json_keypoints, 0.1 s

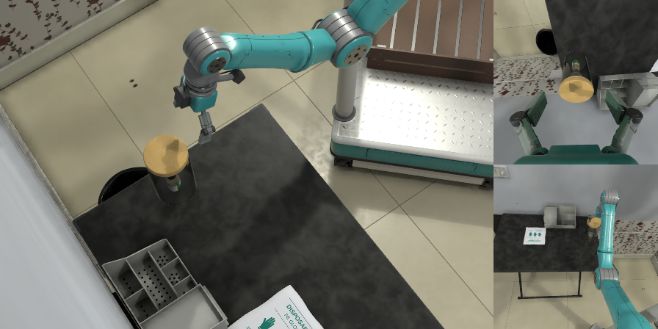R 803 -558 247, 19 -21 -96, 74 67 0, 96. Camera 1603 -193 1797, -42 -13 -90, -19 98 -6
{"arm": {"points": [780.3, -533.4, 361.8, 759.8, -597.0, 246.5, 845.8, -519.2, 246.6]}}

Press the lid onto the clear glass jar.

{"done": true}
